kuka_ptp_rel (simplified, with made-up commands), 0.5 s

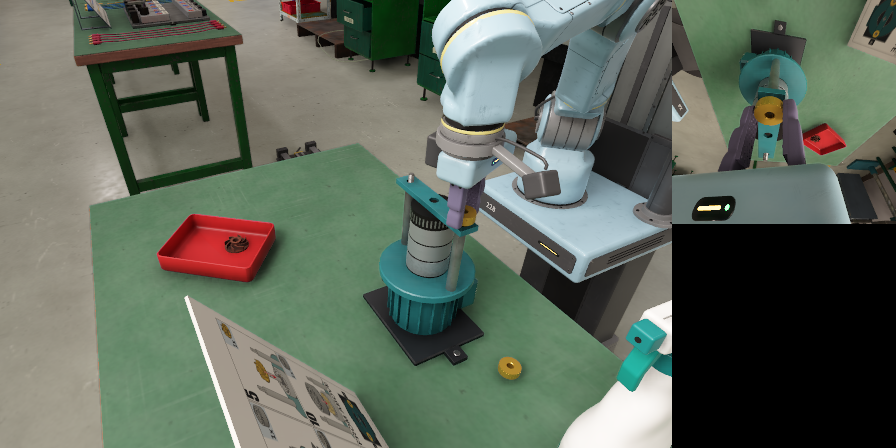R joints -44 40 -31 62 -11 100 54, 590 286 1058, 0 1 -100, 93 37 0, 28. Torso joints 452. Camera 901 626 1364, -33 -74 -58, -90 43 -2

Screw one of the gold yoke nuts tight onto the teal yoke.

PTP_REL {A1 -7.11, A2 2.98, A3 -17.80, A4 2.43, A5 9.61, A6 3.40, A7 50.03}
GRIP(0.4)
SET_torso({t1 -0.9})
